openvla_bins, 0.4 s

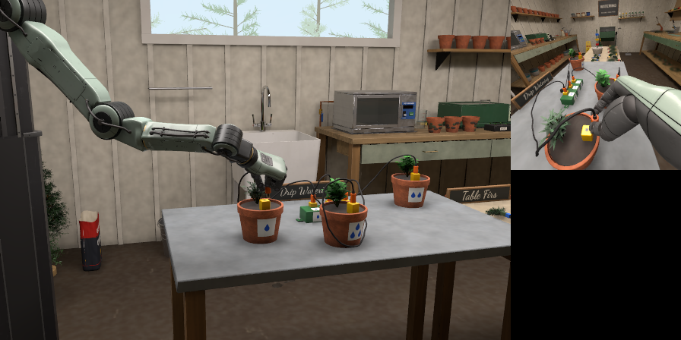R 38 47 1432, -4 64 77, 99 -5 9, 3, tips 14 40 148, 22 69 150, 8 54 75, -14 52 67. Base. Camera 543, 0 -98 -21

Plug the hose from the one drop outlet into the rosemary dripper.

124 130 144 122 128 129 0 128 128 128 128 128 128 128 128 128 128 128 128 128 128 128
